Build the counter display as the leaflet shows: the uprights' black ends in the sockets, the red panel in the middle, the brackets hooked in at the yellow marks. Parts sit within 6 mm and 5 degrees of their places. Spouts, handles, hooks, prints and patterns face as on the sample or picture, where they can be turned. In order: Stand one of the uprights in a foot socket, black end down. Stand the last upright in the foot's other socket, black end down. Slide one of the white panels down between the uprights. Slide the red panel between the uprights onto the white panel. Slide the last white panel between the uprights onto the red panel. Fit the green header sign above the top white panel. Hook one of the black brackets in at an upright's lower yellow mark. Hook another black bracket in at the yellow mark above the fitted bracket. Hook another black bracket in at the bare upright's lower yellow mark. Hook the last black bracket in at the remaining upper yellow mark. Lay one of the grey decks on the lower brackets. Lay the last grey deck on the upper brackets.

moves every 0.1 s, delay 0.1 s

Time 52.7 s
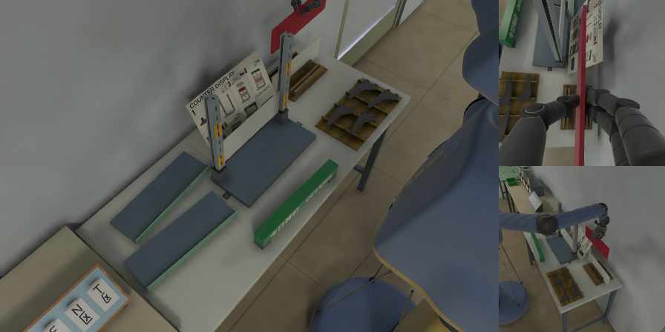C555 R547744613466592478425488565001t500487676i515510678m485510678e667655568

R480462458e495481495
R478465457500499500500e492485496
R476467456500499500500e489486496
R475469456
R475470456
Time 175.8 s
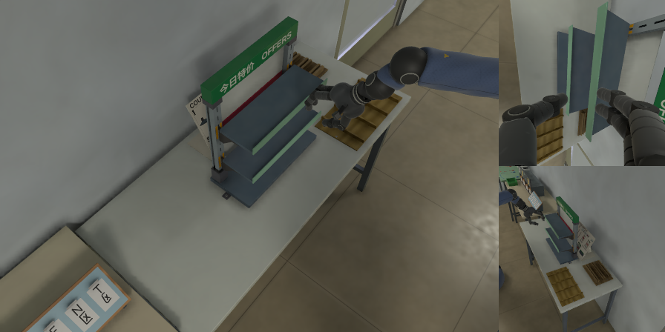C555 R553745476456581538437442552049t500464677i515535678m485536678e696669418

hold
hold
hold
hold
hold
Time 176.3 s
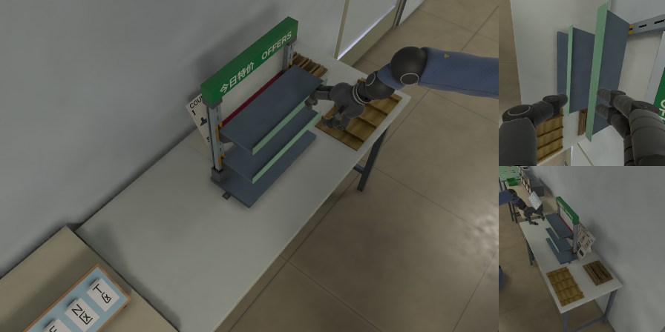C555 R553745476456581538437442552049t500464677i515535678m485536678e696669418

done
